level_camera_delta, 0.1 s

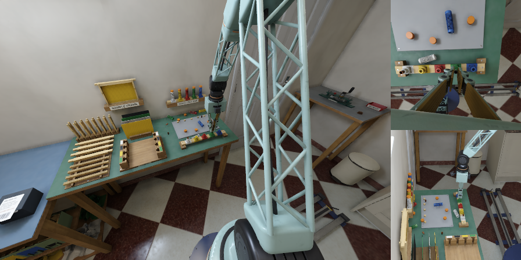R 126 619 732, 0 100 0, 98 0 20, 11. Camera 710, 0 66 75, 100 0 0

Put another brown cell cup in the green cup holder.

R500507500500500500489
